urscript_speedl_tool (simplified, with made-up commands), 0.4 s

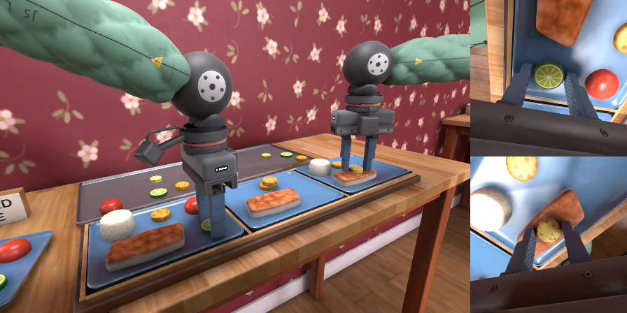R 260 198 517, 0 100 0, 100 0 -8, 36. L -49 218 348, -1 100 0, -45 0 89, 45. Camera 1115, -1 31 95, 100 5 0

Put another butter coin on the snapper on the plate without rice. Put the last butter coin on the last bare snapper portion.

right: speedl(in_tool([0.028, -0.024, -0.082, 0.00, 0.00, 0.00]), a=5)
right: rq_move(162)
left: speedl(in_tool([0.002, 0.018, -0.110, 0.00, -0.01, 0.08]), a=5)
left: rq_move(163)
